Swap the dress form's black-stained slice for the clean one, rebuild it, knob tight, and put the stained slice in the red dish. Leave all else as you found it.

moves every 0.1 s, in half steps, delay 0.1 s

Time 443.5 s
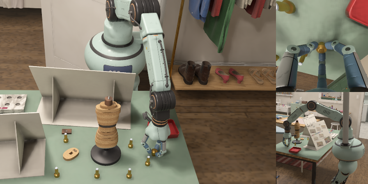C536 R538744490500600500600500505019t500481646i515508646m486509646e516626555

hold
hold
Rt500516492i482488489m517488490
Rt500506498i493496497m506496497
Rt500499500i501500500m499500500
Rt500497500i503501500m498501500
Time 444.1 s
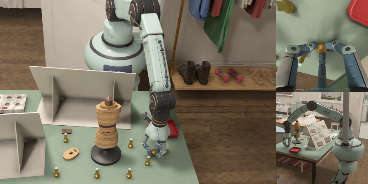C536 R538744490500600500600500506020t500480646i515508646m485509646e516626555

Rt500495500i504502500m496502500
Rt500490500i509506500m491505500
Rt500493500m491505500
Ri505504500m494503500
Rm498501500
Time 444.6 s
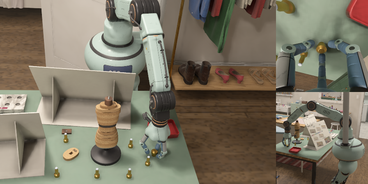C536 R538744490500600500600500506039t500471647i523513646m477514646e516626555

Rt500501500
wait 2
R500486500
R498470501
R498444501
R496424500500502500500
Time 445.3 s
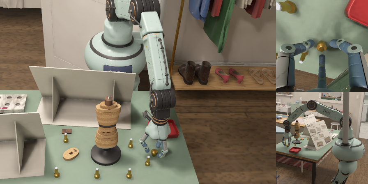C536 R537741490500600500600500506042t500471646i525515646m475515646e516624556

R489416501501508502500
R481416499501518502500t500498500i502501500m498501500
R470414498500538500500
R458410498502558499500t500498500
R451406497502564499500
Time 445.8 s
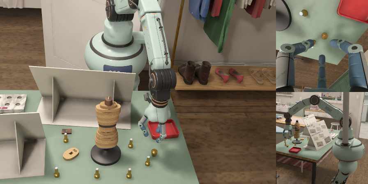C536 R533719490500600500599500490044t500470647i526515646m474515646e512610562

R448404496500564500500
R449402498500564500500
R449404498502564499500
R448404496502564499500
R448406496503564501500
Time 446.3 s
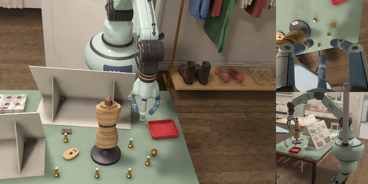C536 R520693489501600499576499435046t500469647i527516646m473516646e504598569

R449416498503568501500
R449430498500570500500
R444450496500556500500
R438464495500542500500
R431484494500538500500
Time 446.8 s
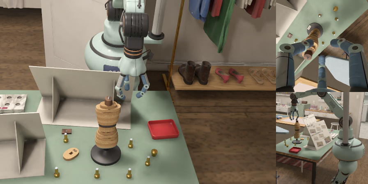C536 R505672488500600499526499403046t500469647i527516646m473516646e497592574

R431496494500538500500
R444502496503530501500
R462504498501522502500
R481502499
R496500500
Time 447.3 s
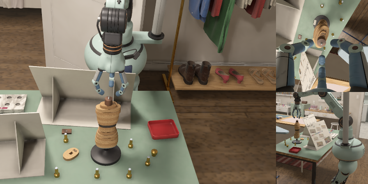C536 R490670487500600500496500400046t500469647i527516646m473516646e491593573

R500500500500500500500
hold
R500502500t500504500i497498500m504498500
R500510500t500505498i494497498m506496498
R500520500t500503500i497498500m503498500
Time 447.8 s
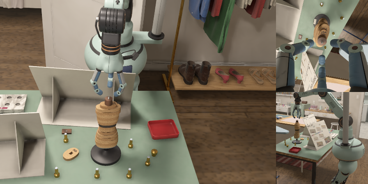C536 R489671487500600500495500400042t500471646i525515646m475515646e490592573

R500534500t500506499i493496498m507496498
R502542499t500498501i501501501m499501501
R502538499t500506498i492495497m509495497
R500528500t500498501i503501501m497502501
R500514500
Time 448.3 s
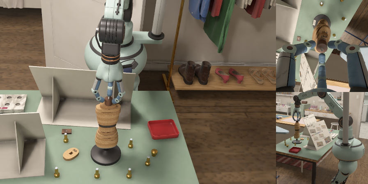C536 R489680487500600500495500400028t500476645i519511645m482511645e491594571

Ri505503502
R500500500
Rt500505500i497498501m503498501
Ri496498500
Rt500505500i496498500m504497500
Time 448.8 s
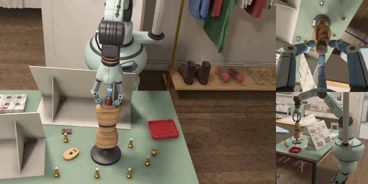C536 R489681487500600500495500400034t500476647i522512647m478513647e490594571

Rt500505500i495497500m505497500
Rt500505500m505497500
Rt500505500i495497500m505497500
Rt500504499i495497498m505497498
Rt500511494i486492492m514492492
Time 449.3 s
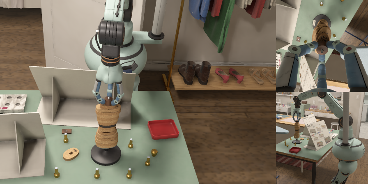C536 R489681487500600500495500400024t500481648i518510648m483510648e490594571

Rt500517490i478487486m521488486
Rt500514493i482490490m517490490
Ri483490491
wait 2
R500488500
R500472500
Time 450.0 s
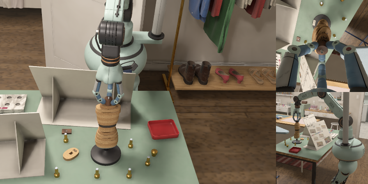C536 R489681487500600500495500400021t500482646i517509646m484509646e490594571

R500456500
R500446500
R504444503500502500500
R513452507500506500500
R537486519500520500500
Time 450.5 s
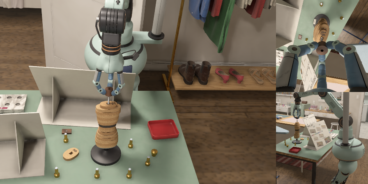C536 R489669487500600500494500400021t500482646i517509646m484509646e491592573

R565524531502534499500
R579550537502542499500
R579562537500544500500t500515493i481489489m518489489
R571574530500548500500t500517491i479488487m520487487
R562586523501554497500t500519490i477486485m523486485
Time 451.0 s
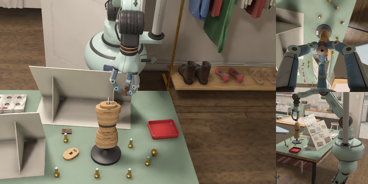C536 R505676495499600500465500406021t500482646i517509646m484509646e497588578

R554594516501554497500
R551594514499550498500
R549598515500548500500
R549598515500548500500
R547596511499548498500
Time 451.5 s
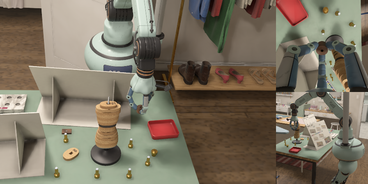C536 R519698499500600500429500430021t500482646i516509646m484509646e504593573

R547598511499548498500
R540596510499548498500
R529594507500546500500
R516588505500542500500
R507586501497538499500
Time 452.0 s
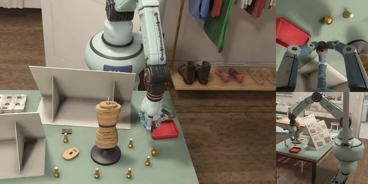C536 R531724503500600501405500468021t500482646i516509646m484509646e512606565

R502568499497528499500
R500550500500518500500
R500534500500510500500t500516492i480488488m519487488
R500524500t500513494i484490491m516490491
R498512501
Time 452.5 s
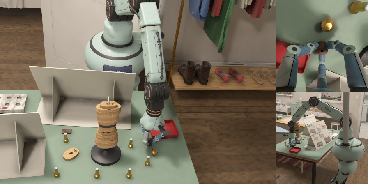C536 R532743503500600500400500495021t500482646i516509646m484509646e514616559

hold
R500500500
hold
Rt500510495i488493493m512492493
Rt500504498i496497498m504497498
Rt500499500i501500500m499500500
Rt500497500i503501500m497502500
Rt500495500i504502500m496502500
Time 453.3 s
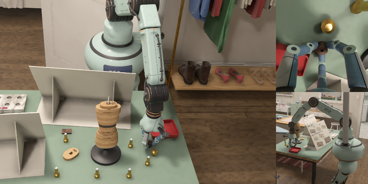C536 R532745503500600500400500495023t500481646i518510646m483509647e514617559

Rt500489500i509506500m491506500
Rt500491500i507505500m493505500
Rt500495500m495503500
Ri501501500
hold
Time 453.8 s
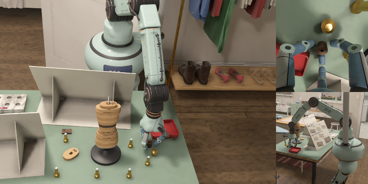C536 R532745503500600500400500495044t500470647i526515646m474515647e514617559

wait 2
R500488500
R500470500
R498446501
R498428501
R496416500500508500500
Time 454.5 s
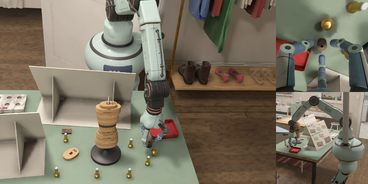C536 R532739503500600500400500495044t500470647i526515646m474515647e514612561

R492408498500518500500t500494500i505503500m495503500
R486404496502534499500t500482500i516509500m484509500
R481400494502548499500t500482500i516509500m484509500
R476396493500552500500m488507500
R474396494500554500500
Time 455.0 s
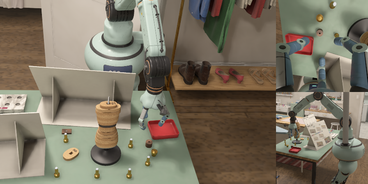C536 R529714502500600500402500519072t500455647i537522647m462521647e509598570

R467398490502554499500
R459402488503552501500t500499500
R454406486503552501500
R449412485500552500500
R438422481500554500500
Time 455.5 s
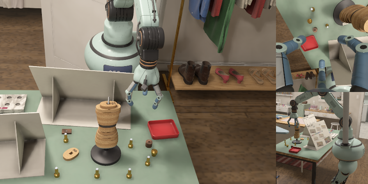C536 R520686499500600500423500564083t500451647i542524646m457525647e503589578

R430438479501554502500
R426458476503548501500
R428476475500542500500
R426490476500540500500
R430500479500536500500
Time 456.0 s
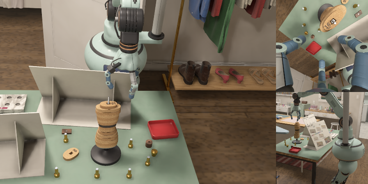C536 R501671493500600500460500592083t500450647i542524646m457525647e495588578

R445504482500528500500
R465502489501518502500
R484500495
R495500498498502501500
hold
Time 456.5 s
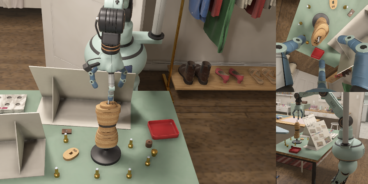C536 R489672489500600501482499598083t500450647i542524646m457525647e490591575

hold
R500510500
R502522499
R502540499
R500552500
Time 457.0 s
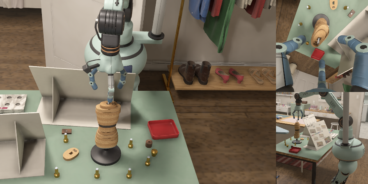C536 R489674489500600500482500598083t500450647i542524646m457525647e490591575

R500562500
R500566500
R500566500
R500562500i499500500
R500546500500500500500t500504500i495497500m505497500
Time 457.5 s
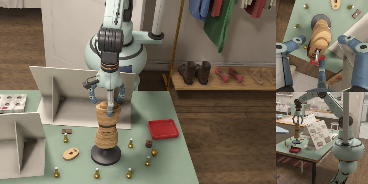C536 R489690489500600500482500598083t500450647i542524646m457525647e490595571

R500528500i498499500m503498500
R500512500t500504500i496497500m505497500
Rt500501500i501500500m500500499
Ri501500500
R500500500t500505500i496498500m504498500
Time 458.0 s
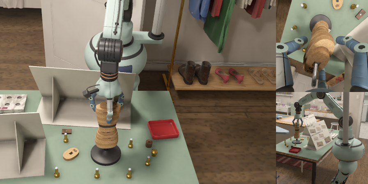C536 R489697489500600500482500598074t500454647i539522646m461522646e490597569

hold
Rt500505500
Rt500505500i496498500m504498500
Rt500505500i496498500m504498500
Rt500499500i496498500m500499500
Rt500502500i499499500m502499500
Rt500506499i495497499m506496499
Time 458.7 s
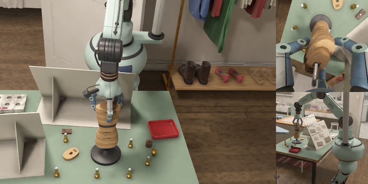C536 R489697489500600500482500598064t500459647i534520647m465520647e490597569

Rt500511497i491494497m511494497
Rt500511497i489493497m512493497
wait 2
R500492500m510492497
R500482500
R500470500
R501464502
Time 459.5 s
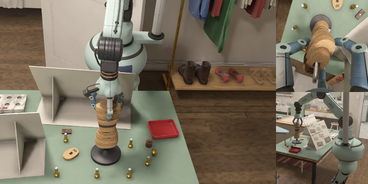C536 R489695489500600500482500598061t500461646i533519646m467520646e490596569

R500462500
R500462500
R500468500
R501478502
R500490500
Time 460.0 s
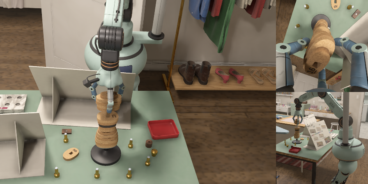C536 R489686489500600500482500598061t500461646i533519646m467520646e490594572

hold
hold
R500488500
R500476500
R500460500
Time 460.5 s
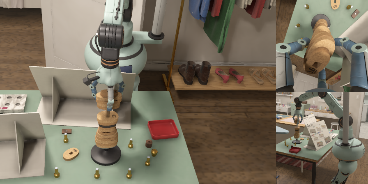C536 R489684489500600500482500598061t500461646i533519646m467519646e490593572

R499448503
R500440500
R503442501
R521456500500492500500i491492497m510492497
R546472500500484500500
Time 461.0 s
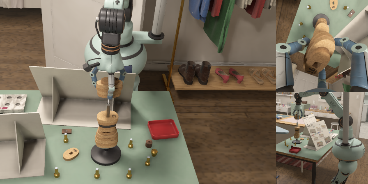C536 R489672489500600500482500598061t500461646i533519646m467519646e490590575

R574494499500476500500
R590510499502470499500
R584524500502470499500
R571534500500472500500
R562548501500470500500
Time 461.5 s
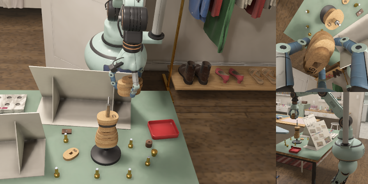C536 R508670489500600500460500592061t500461646i533519646m467519646e498591575

R562562501500468500500
R565576499500464500500
R570582499499462498500
R572582500499464498500
R572582500499464498500
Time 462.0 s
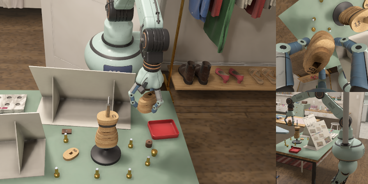C536 R525687490500600501434499575061t500461646i533519646m467519646e506597570

R571582500500462500500
R571582500498462501500
R565576499497464499500
R556570499499464498500t500510498m509491497
R544564501499466498500
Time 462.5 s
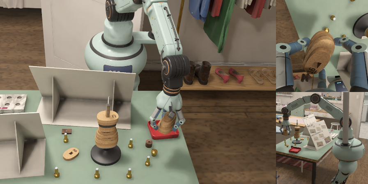C536 R544709490499600500412499547061t500461646i533519646m467519646e517609564

R534560500499472498500
R527564499499476498500
R522574499500478500500
R515576499500478500500
R509570500499478498500
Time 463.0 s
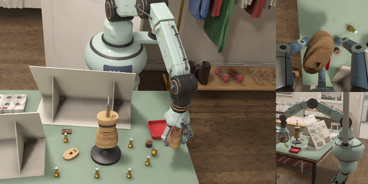C536 R553728490500600501403500522061t500460647i533518646m466519646e523621559

R503552501499482498500
R500532500498488501500
R500514500
hold
R500500500499500498500
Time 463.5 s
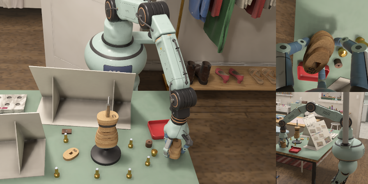C536 R555740490499600500400499509061t500460647i533518646m466519646e525629557

hold
hold
R500510500
R500520500i492493498
R500526500
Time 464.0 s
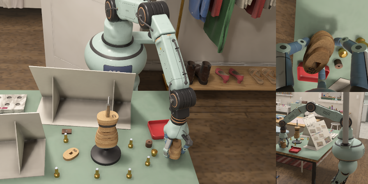C536 R555740490500600500400500509061t500460647i533518646m466519646e525629557

R502522499
R500520500
R500514500
hold
R500502500
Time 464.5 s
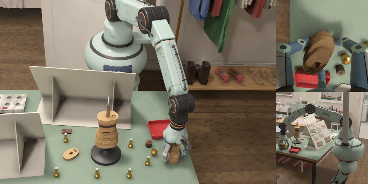C536 R555746490500600500400500509061t500460647i533518646m466519646e525633556

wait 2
R502500499t500516496i486489495m515488495
R502500499500500500500t500514497i487490496m514490496
Rt500505499i496497499m505497499
Rt500499500i501501500m499501500
Rt500497500i503502500m497502500
Rt500495500i505503500m495502500
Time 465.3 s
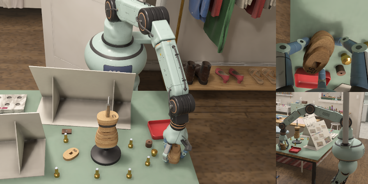C536 R555746490500600500400500509063t500459647i534519646m466520646e525633556

Rt500491500i509505500m491505500
Rt500494500i507504500m491505500
Rm492505500
Rm494504500
hold
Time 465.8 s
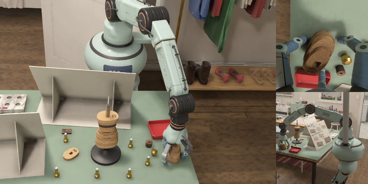C536 R555746490500600500400500509082t500451647i542524646m456525646e525633556

Rm498501501
Rm500500501
Rm501499501
R500498500m502499501
R500488500m503499500
R500472500m503499500
R500446500
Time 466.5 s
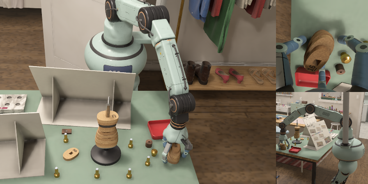C536 R555745490500600500400500509083t500451647i542524646m456526647e525633556

R498426501m501499500
R498414501
R494412501
R476414502502496504500
R454424502502492508500t500499500i501501501
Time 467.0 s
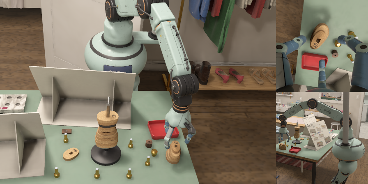C536 R554723490500600500400500508082t500451647i542524646m457525647e523620560

R431434503502488512500
R413444504502486517500
R406450503501486518500
R404450504501484518500
R404450504500484516500
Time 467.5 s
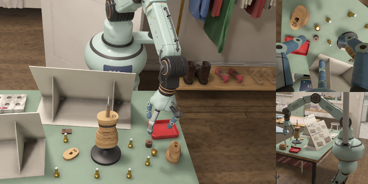C536 R533707491488599499401488497083t500450647i543525647m457525647e515607565

R404450504500486516500
R412454505498486517500
R422458503500486516500
R444470501499490512500
R464482501499496507500
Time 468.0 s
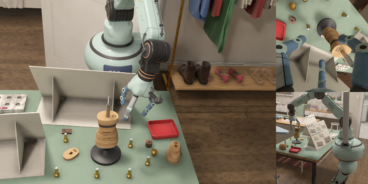C536 R509694491475597496405475484083t500450647i543525647m457525647e507597571

R485492501
R496498500
hold
R500500500
R500500500t500504500i497498500m503498500
R495504498i496497499m505497499
R487512498i497498500m503499500
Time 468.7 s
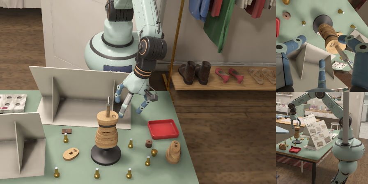C536 R506693491473596495405473483082t500451647i543525647m458524647e505595572

R477520494500498500500t500504499i496498499m504498499
R469526494t500501500i499500500m499500500
R465528494t500499500m499500500
R465526494i501501500
R472520495t500499500
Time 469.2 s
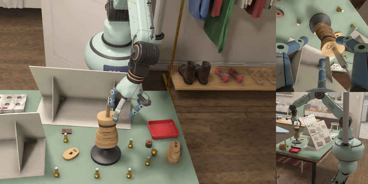C536 R499698490473596495406473482074t500455647i539522646m461522646e502597570

R482514496
R492508498
hold
hold
Rt500505500i496497500m504498500
